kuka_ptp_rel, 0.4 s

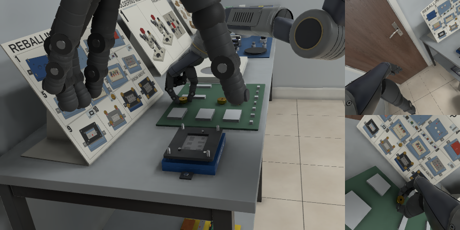R joints 4 27 39 66 14 -64 -57, 543 -367 23, 0 0 -100, 98 18 0, 17, tips 15 29 124, 24 62 126, 6 61 125, -10 40 63, -21 40 56. L joints -36 76 81 135 -47 -107 -85, 362 289 303, 0 0 -100, -100 0 0, 96, tips 15 12 123, 21 -106 124, 4 -106 125, -13 -107 122, -28 -104 102. Torso joints 640. Base. Camera 272 521 390, 30 -86 -41, -95 -29 -9

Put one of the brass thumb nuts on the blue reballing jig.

R: PTP_REL {A1 -0.08, A2 0.06, A3 -0.08, A4 0.70, A5 -0.15, A6 -0.66, A7 0.37}
R: GRIP(1.9)
R: SET_thumb({thumb_x 0.0, thumb_y 4.0, thumb_z -0.9})
R: SET_index({index_x 0.0, index_y -1.0, index_z 0.0})
R: SET_middle({middle_x 0.1, middle_y -1.7, middle_z -0.8})
R: SET_ring({ring_x 0.1, ring_y 0.0, ring_z -2.5})
R: SET_little({little_x -0.4, little_y 0.1, little_z -3.0})
